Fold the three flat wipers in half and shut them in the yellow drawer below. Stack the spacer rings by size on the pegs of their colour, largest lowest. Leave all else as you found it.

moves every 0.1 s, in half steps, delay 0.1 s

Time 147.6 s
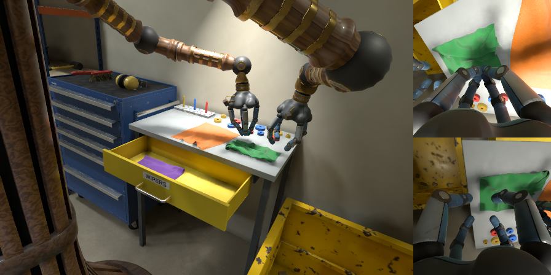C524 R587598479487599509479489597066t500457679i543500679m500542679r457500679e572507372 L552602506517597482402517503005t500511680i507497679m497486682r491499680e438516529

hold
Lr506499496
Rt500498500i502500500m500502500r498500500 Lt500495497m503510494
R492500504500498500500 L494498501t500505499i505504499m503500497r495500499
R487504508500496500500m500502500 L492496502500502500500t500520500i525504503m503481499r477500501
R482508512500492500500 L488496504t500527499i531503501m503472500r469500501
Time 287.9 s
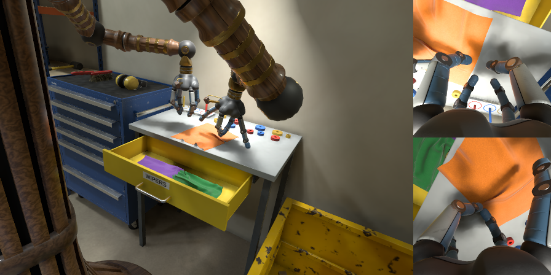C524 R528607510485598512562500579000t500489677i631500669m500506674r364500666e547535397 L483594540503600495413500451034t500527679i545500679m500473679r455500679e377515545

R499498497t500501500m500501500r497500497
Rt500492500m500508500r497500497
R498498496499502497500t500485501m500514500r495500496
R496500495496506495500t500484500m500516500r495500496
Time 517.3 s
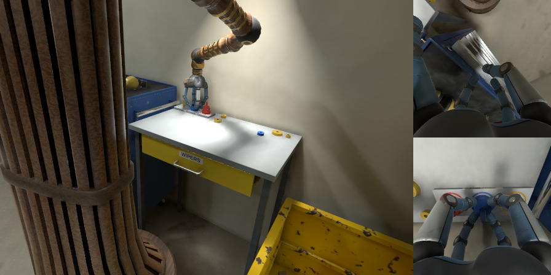C524 R493607610500600500478500598037t500471678i530499678m500528678r474500679e544499526 L362576563500600500457500410020t500514679i640500661m500474679r455500679e265490528

hold
Rt500505498i492499497m500494498r507499497
Rt500500499i499500500m500499500r501500500
Rt500499500i501500500m500501500r499500500
Rt500499500i502500500m500501500r499500500
Rt500498500m500502500r498500500
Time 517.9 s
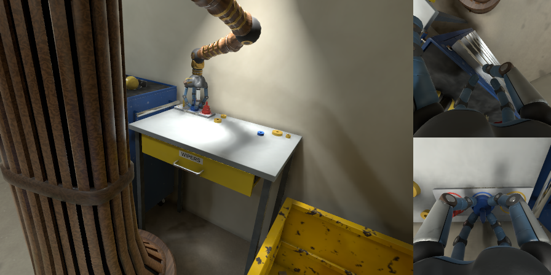C524 R493607610500600500478500598040t500469679i531499679m500529679r472500679e544499526 L362576563500600500457500410020t500514679i640500661m500474679r455500679e265490528

Rt500497500i503500500m500503500r498500500
Rt500492500i507500500m500508500r490500500
Rt500494500
Ri504501500
hold
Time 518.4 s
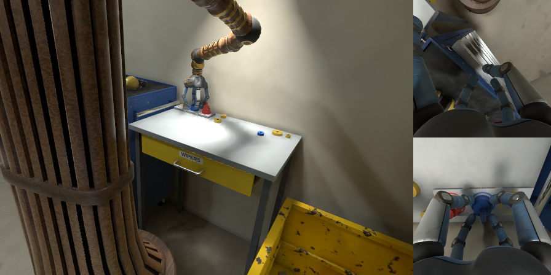C524 R493607610500600500478500598054t500462679i538499679m500536679r464500679e544499526 L362576563500600500457500410020t500514679i640500661m500474679r455500679e265490528

Rm500501500
Rm500501500
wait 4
R501492497t500501500i497500499m500498499r503500499
R501482497t500504498i493500497m500493497r508500497
R502474499t500501499i498500499m500499499r502500499
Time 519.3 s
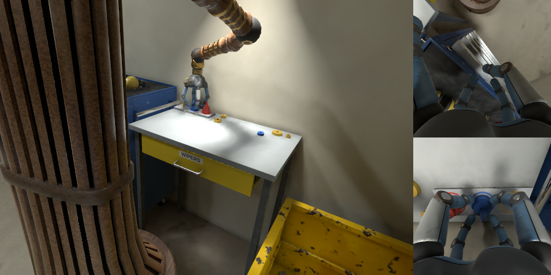C524 R493606610500600500478500598056t500462679i538500678m500538678r463500679e544498526 L362576563500600500457500410020t500514679i640500661m500474679r455500679e265490528

R501468497t500503499i496500499m500496499r505500499
R501458497t500505499i493500498m500493498r507500498e506476506
R501452497t500508497i489500496m500489496r511500495e506472506
R503454496498500501500t500497502i504500502m500504502r495500502e505478504
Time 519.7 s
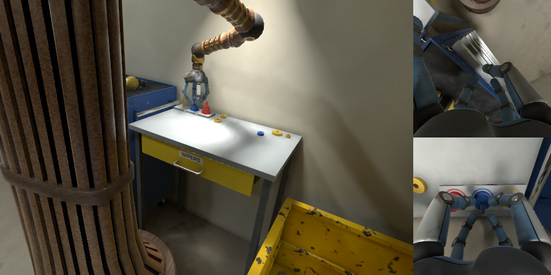C524 R493598610500600501478499598044t500468677i531500676m500531676r470500676e546495526 L362576563500600500457500410020t500514679i640500661m500474679r455500679e265491528

R506462494e507482501
R519466485
R534468474
R545480461
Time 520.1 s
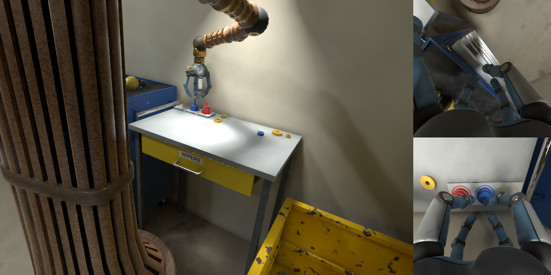C524 R496590609500600500478500598053t500464679i536500678m500536678r465500679e549489525 L362576563500600500457500410020t500514679i640500661m500474679r455500679e265491528

R556494453
R561500450e544494455
R560500451e541492454
R560500452e538496453
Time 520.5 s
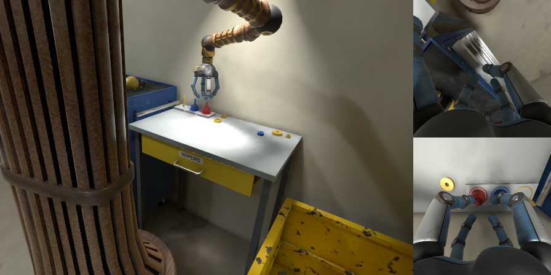C524 R508588599500600500478500598053t500463679i536500679m500536678r464500679e560488515 L362576563500600500457500410020t500514679i640500661m500474679r455500679e265491528

R560502451e537498452
R560504451e534498451
R560504451e533496449
R560508451e530500451
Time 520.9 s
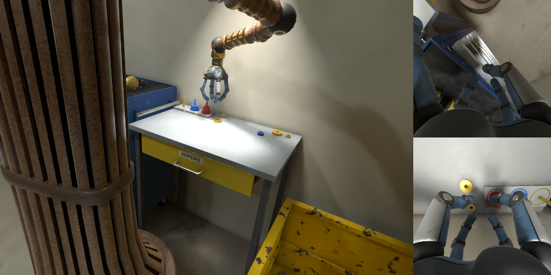C524 R521589589500600500478500598053t500463679i536500679m500536678r464500679e569486503 L362576563500600500457500410020t500514679i640500661m500474679r455500679e265490528

R560510451e527502450
R560510452e526500449
R560510451e525498450
R560512451e522502449
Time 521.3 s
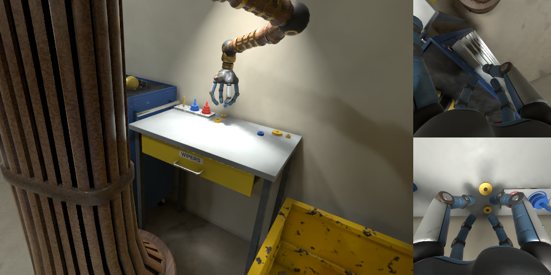C524 R534592578500600500478500598053t500463679i536500679m500536678r464500679e576486491 L362576563500600500457500410020t500514679i640500661m500474679r455500679e265490528

R560510452e520500450
R558510452e518498451
R558510452e517498452
R560510451e516498450
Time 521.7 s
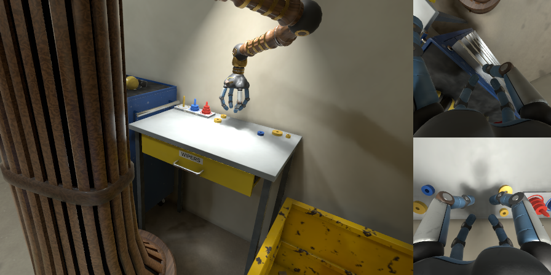C524 R547594568500600500478500598053t500463679i536500679m500536678r464500679e581485478 L362576563500600500457500410020t500514679i640500661m500474679r455500679e265490528

R560510451e514498451
R558510452e512498452
R558510452e510498453
R558510452e509498454
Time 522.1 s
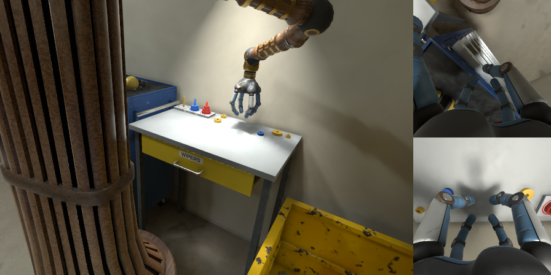C524 R558596559500600500478500598053t500463679i536500679m500536678r464500679e585485466 L362576563500600500457500410020t500514679i640500661m500474679r455500679e265491528

R558510452e507498455
R558512452e505502456
R556514453e504500459
R548522459
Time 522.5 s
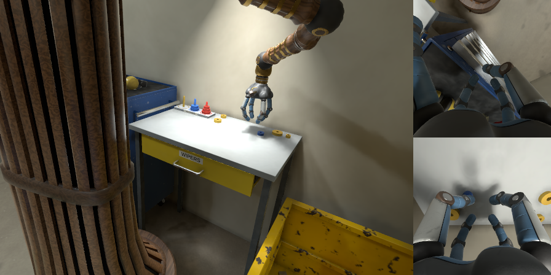C524 R573600547500600500478500598053t500463679i536500679m500536678r464500679e586484455 L362576563500600500457500410020t500514679i640500661m500474679r455500679e265490528

R540532469
R525536479
R512534489
R503530494
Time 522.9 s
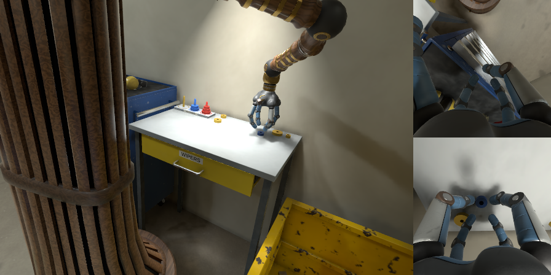C524 R581607541499600500478500598053t500463679i536500679m500536678r464500679e586487449 L362576563500600500457500410020t500514679i640500661m500474679r455500679e265491528

R498526497
R499520498
R499516498
R499512498
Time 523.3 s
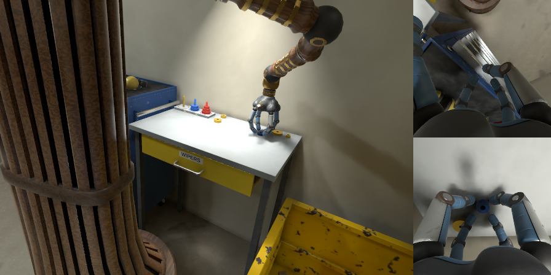C524 R581613541500600500478500598053t500463679i536500679m500536678r464500679e585491449 L362576563500600500457500410020t500514679i640500661m500474679r455500679e265491528

R499508498e499502510
hold
hold
R497498499
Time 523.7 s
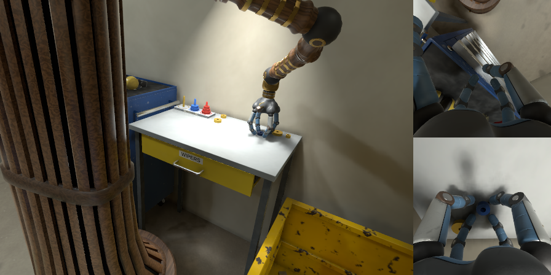C524 R581614541500600500478500598053t500463679i536500679m500536678r464500679e585492450 L362576563500600500457500410020t500514679i640500661m500474679r455500679e265490528

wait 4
R497498499
hold
hold
hold
Rt500506500i496500500m500496500r505500500
hold
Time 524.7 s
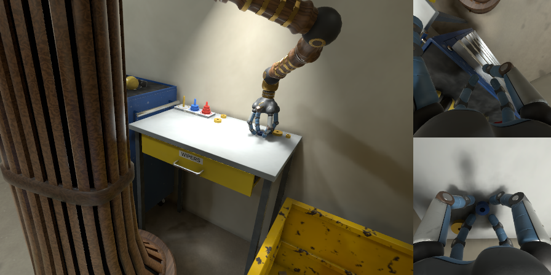C524 R581614541500600500478500598053t500464679i536500679m500536678r464500679e585492450 L362576563500600500457500410020t500514679i640500661m500474679r455500679e265490528

Rt500506500i495500500m500496500r505500500
Rt500506500i495500500m500496500r506500500
Rt500506500i495500500m500496500r505500500
Rt500506500i495500500m500496500r506500500
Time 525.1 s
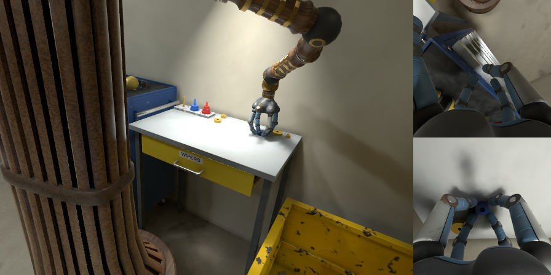C524 R581614541500600500478500598040t500472679i530500679m500531679r471500679e585492450 L362576563500600500457500410020t500514679i640500661m500474679r455500679e265490528

Rt500506500i495500500m500496500r506500500
Rt500506500i495500500m500496500r506500500
Rt500506499i495500500m500495500r506500499
Rt500503498i497500498m500498499r504500498
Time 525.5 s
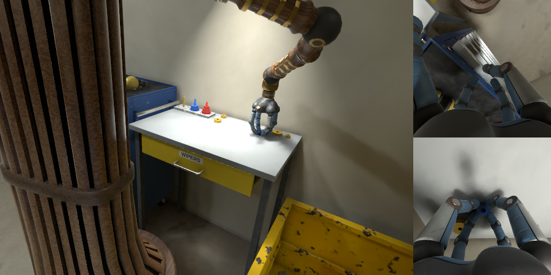C524 R581614541500600500478500598030t500478680i526500680m500528679r476500680e585492450 L362576563500600500457500410020t500514679i640500661m500474679r455500679e265490528

Rt500506496i492500495m500492496r509500495
Rt500510494i486499492m500486492r514500492
Rt500511494i485499492m500485492r516500491
Rt500510495r515500492
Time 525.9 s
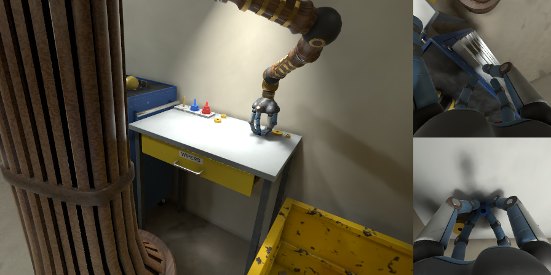C524 R581614541500600500478500598028t500479679i525500678m500527678r477500679e585492450 L362576563500600500457500410020t500514679i640500661m500474679r455500679e265490528

hold
Ri486500493
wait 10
R499494498
R499490498
R499484498
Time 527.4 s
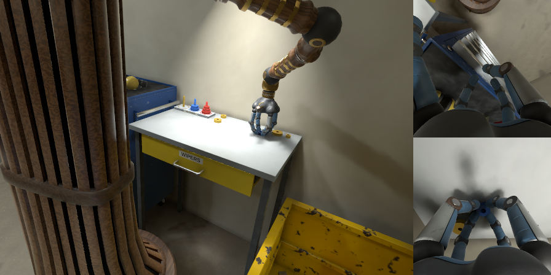C524 R581614541500600500478500598028t500479679i525500678m500526678r477500679e585492450 L362576563500600500457500410020t500514679i640500661m500474679r455500679e265490528

R499480498
R499474498
R497468499
R497462499
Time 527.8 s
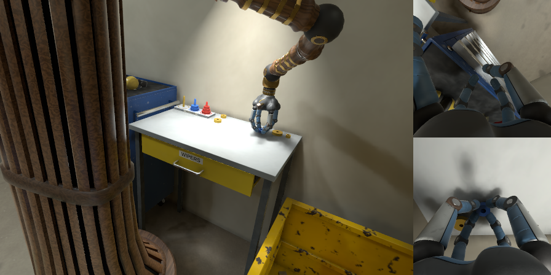C524 R581610541500600500478500598028t500479679i525500678m500526678r477500679e586490449 L362576563500600500457500410020t500514679i640500661m500474679r455500679e265490528

R494460501e505476502
R484456509e506470510
R474454519
R457466533
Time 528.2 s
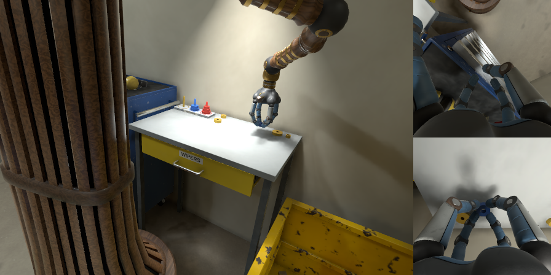C524 R579601542500600500478500598028t500479679i525500678m500526678r477500679e587484449 L362576563500600500457500410020t500514679i640500661m500474679r455500679e265491528

R446480544
R440486549
R440488549e492502559
R440488549e490500560
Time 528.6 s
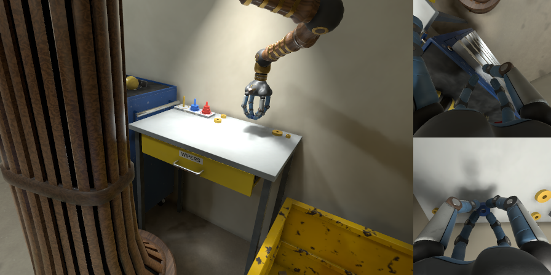C524 R569596551500600500478500598028t500479679i525500678m500526678r477500679e586483457 L362576563500600500457500410020t500514679i640500661m500474679r455500679e265490529

R440486549e488504560
R440486548e485508559
R440488548e483508560
R440488549e481506561
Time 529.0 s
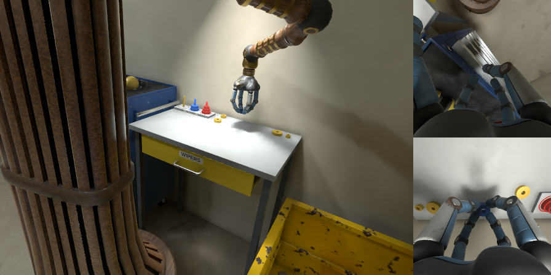C524 R555594562500600500478500598027t500479679i525500678m500526678r477500679e584483470 L362576563500600500457500410020t500514679i640500661m500474679r455500679e265490528

R440488549e480504562
R440488548e477506561
R441488547e475504562
R442488548
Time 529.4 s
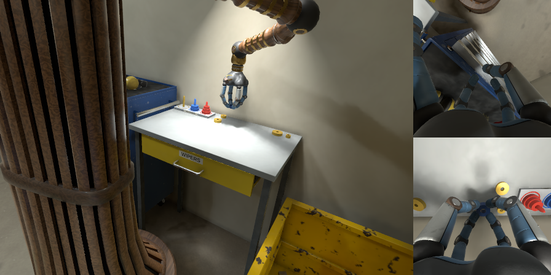C524 R542591574500600499478501598027t500479679i525500678m500526678r477500679e580484483 L362576563500600500457500410020t500514679i640500661m500474679r455500679e265490528

R442488548
R439490546503498501500
R439490546e467500560
R438492544
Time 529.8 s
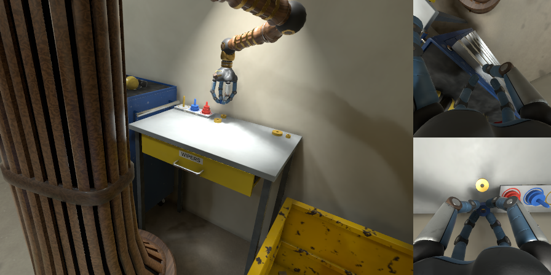C524 R529589585500600500478500597027t500479679i525500678m500526678r477500679e574486496 L362576563500600500457500410020t500514679i640500661m500474679r455500679e265491528

R437496542
R436498541500500500500
R436498541e454508560
R435500539e453504559
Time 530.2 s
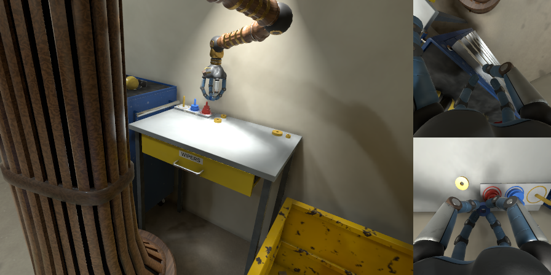C524 R515588595500600500478500597027t500479679i525500678m500526678r477500679e565487508 L362576563500600500457500410020t500514679i640500661m500474679r455500679e265490528

R437500540
R436504538i486499493m501485493r514501493
R438506537
R450508530e453508542
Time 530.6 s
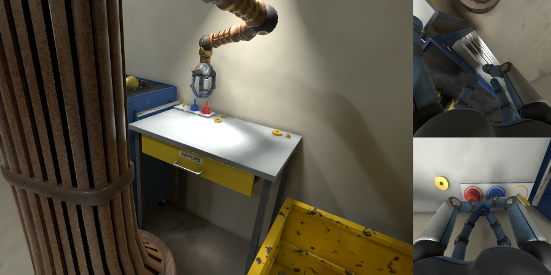C524 R501589604500600499478501597027t500479679i525500678m500526678r477500679e555488520 L362576563500600500457500410020t500514679i640500661m500474679r455500679e265491528

R465506520
R483502510
R496500500
hold
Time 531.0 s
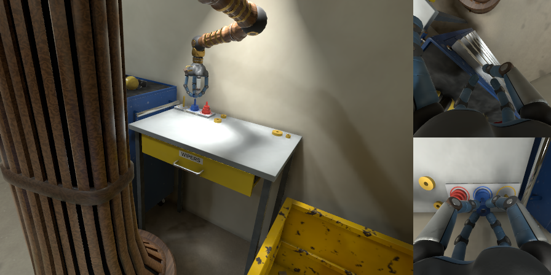C524 R492591610500600499478501597027t500479679i525500678m501526678r478500679e548489526 L362576563500600500457500410020t500514679i640500661m500474679r455500679e265490528

hold
hold
hold
hold
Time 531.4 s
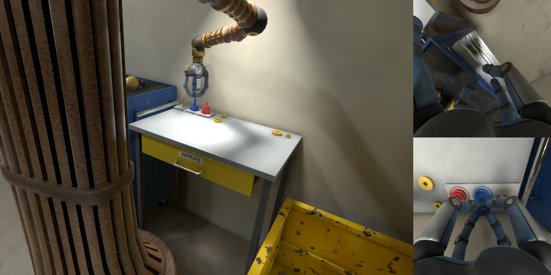C524 R492591610500600500478500597027t500479679i525500678m501526678r478500679e548489526 L362576563500600500457500410020t500514679i640500661m500474679r455500679e265490528

R503498496
Ri486500493m500485493r514499493
hold
hold
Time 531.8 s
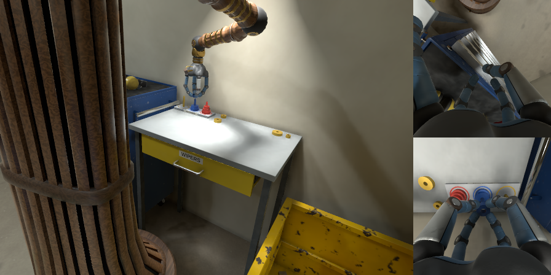C524 R493591609500600500478500597027t500479679i525500678m501526678r478500679e548489526 L362576563500600500457500410020t500514679i640500661m500474679r455500679e265490528

R503500496
R503504496
R503508498500502500500
R503510498
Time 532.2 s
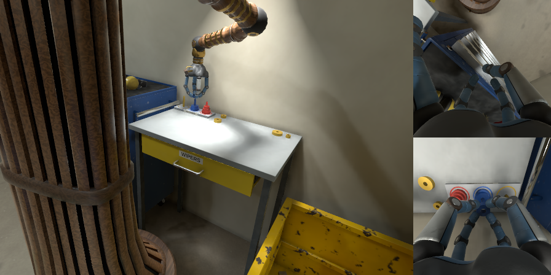C524 R493591609500600500478500597027t500479679i525500678m500526678r477500679e548490526 L362576563500600500457500410020t500514679i640500661m500474679r455500679e265490528

R503510496
R501510497
R501510497
R501510497
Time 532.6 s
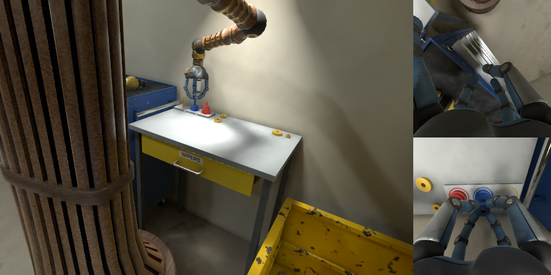C524 R493594609500600500478500598027t500479679i525500678m500526678r477500679e548491526 L362576563500600500457500410020t500514679i640500661m500474679r455500679e265490528

R503508496
R501508497
R501510497
R501512497
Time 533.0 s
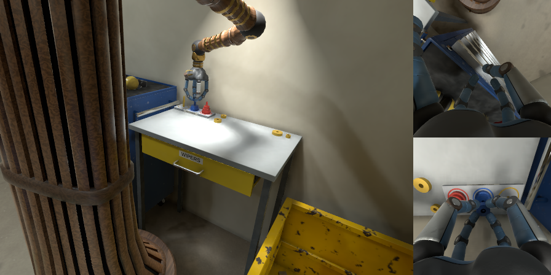C524 R493596609500600500478500598027t500479679i525500678m500526678r477500679e547493526 L362576563500600500457500410020t500514679i640500661m500474679r455500679e265490528

R503510496
R503508496
R503508496
R501510497
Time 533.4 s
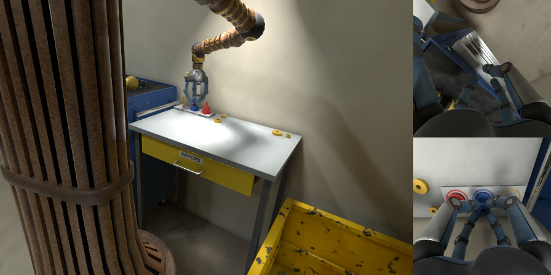C524 R493599609500600500478500598027t500479679i525500678m500526678r478500679e546494526 L362576563500600500457500410020t500514679i640500661m500474679r455500679e265490528

R501512497
R501512497
R501510497e492502507
R501508497
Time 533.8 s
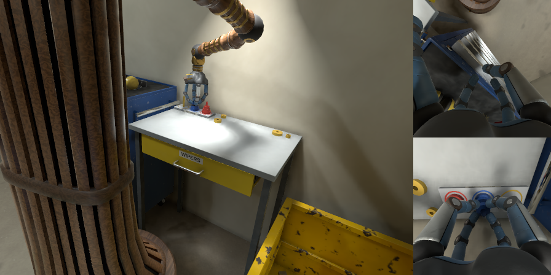C524 R493602609500600500478500598027t500479679i525500678m500526678r477500679e546496526 L362576563500600500457500410020t500514679i640500661m500474679r455500679e265490528

R503508496
hold
hold
R501500497
hold
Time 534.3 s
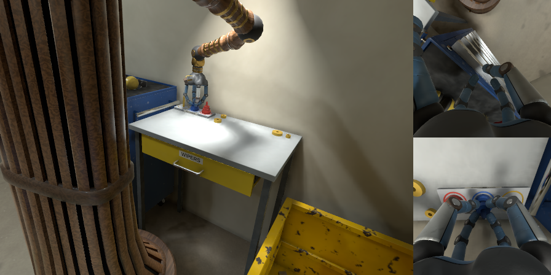C524 R493603609500600500478500598027t500479679i525500678m500526678r478500679e545496526 L362576563500600500457500410020t500514679i640500661m500474679r455500679e265491528

Rt501507496i489500495m500488494r510500495
Rt500503499i496500499m500496499r504500499
Rt500499500i501500500m500501500r499500500
Rt500499500i501500500m500501500r499500500
Rt500498499i502500499m500502499r498500499
Rt500498499i502500499m500502499r498500499
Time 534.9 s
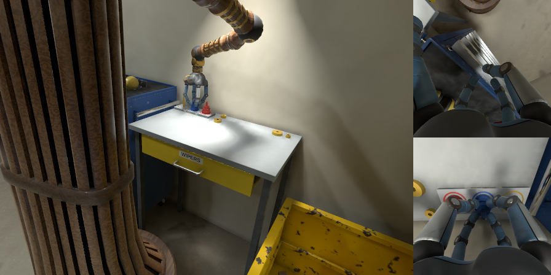C524 R493603609500600500478500598031t500478679i526500679m500528679r476500679e545496526 L362576563500600500457500410020t500514679i640500661m500474679r455500679e265491528

Rt500493500i506500500m500506500r494500500
Rt500489501i509500501m500509501r491500501
Ri507500501m500507501
Rt500495500i503500500m500502500r495500500
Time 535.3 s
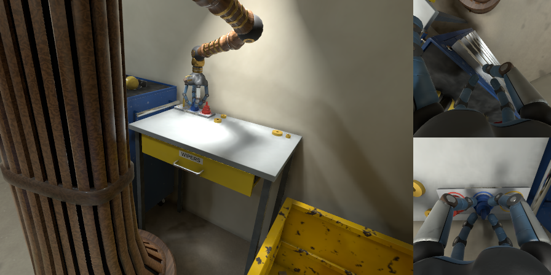C524 R493604609500600500478500598047t500468679i533500679m500535679r469500679e545496526 L362576563500600500457500410020t500514679i640500661m500474679r455500679e265491528

Rm500498500
Rm500498500
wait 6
R503492496t500494500i506500500m500506500r494500500
R503482496t500488500i511500500m500511500r489500500
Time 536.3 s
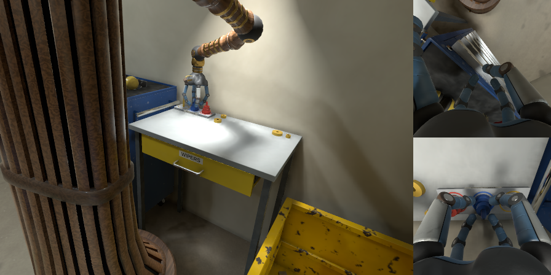C524 R493603609500600500478500598050t500465679i535500678m500535679r465500679e545496526 L362576563500600500457500410020t500514679i640500661m500474679r455500679e265491528

R502474499t500485500i515500500m500515500r485500500
R501468497
R501464497
R505460497e506476503
